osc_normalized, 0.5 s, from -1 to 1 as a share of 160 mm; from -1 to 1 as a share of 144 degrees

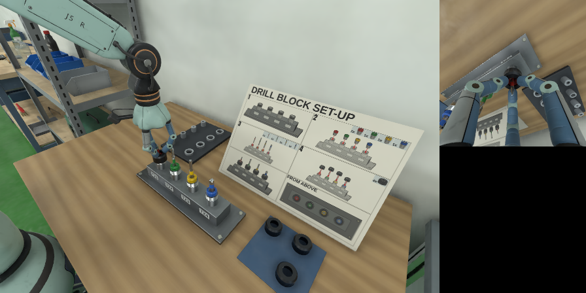R 357 -71 118, 0 0 -100, 89 46 0, 18, tips 0 -17 146, 15 9 146, -15 8 146. Base. Camera 107 -513 481, 62 51 -59, 65 -76 1

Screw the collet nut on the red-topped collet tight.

[0.000, 0.000, 0.000, 0.001, 0.000, 0.409, 0.73, 0.000, 0.000, 0.000, 0.000, 0.000, 0.000, 0.000, 0.000, 0.000, 0.000, 0.000, 0.000]
